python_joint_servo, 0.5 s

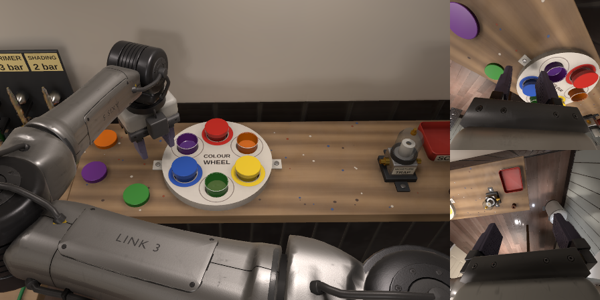R joints 111 37 -87 107 -69 100 -107, 459 -139 310, 0 0 -100, 0 -100 0, 94. L joints 91 77 -100 99 -91 81 -127, 465 498 68, 0 0 -100, 51 -86 0, 45. Torso joints 458. Base. Camera -66 379 637, 66 -2 -75, -4 -100 -1
right.servo_j([1.946, 0.643, -1.513, 1.868, -1.197, 1.746, -1.874])
right.gripper.move(0.094)
left.servo_j([1.594, 1.338, -1.752, 1.727, -1.589, 1.413, -2.216])
left.gripper.move(0.045)
torso.move(0.458)
base.move(0.000, 0.000, 0.000)

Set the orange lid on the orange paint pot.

left.servo_j([1.582, 1.182, -1.780, 1.194, -1.495, 1.387, -2.601])
left.gripper.move(0.056)
